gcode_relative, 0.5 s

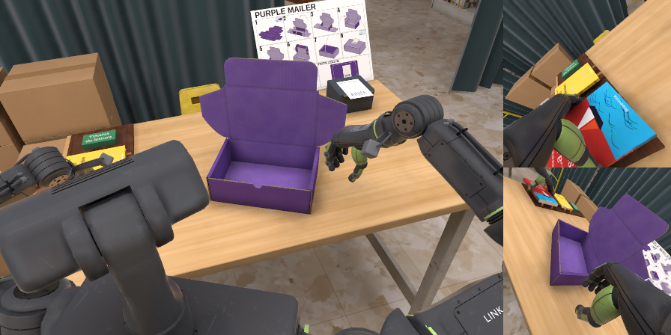R 495 -196 921, 6 7 -100, 57 81 9, 35, tips 15 22 124, 21 72 126, 4 71 125, -13 71 122, -28 74 109. L 404 406 830, 0 0 -100, -89 -46 0, 96, tips 17 23 117, 21 -111 120, 4 -108 125, -13 -108 121, -28 -105 102. Base. Camera -144 -157 1461, 74 20 -64, 21 -98 -6

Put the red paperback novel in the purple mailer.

T1 G91 G1 X0.0 Y0.0 Z0.0 A0.0 B0.0 C0.0 S34.6
T2 G91 G1 X-1.0 Y1.2 Z30.3
T2 M100 (thumb) -1.1 0.6 -1.1
T2 M100 (middle) 1.1 1.0 1.0
T2 M100 (ring) 0.7 1.0 0.1
T2 M100 (little) 0.1 -1.8 -1.0
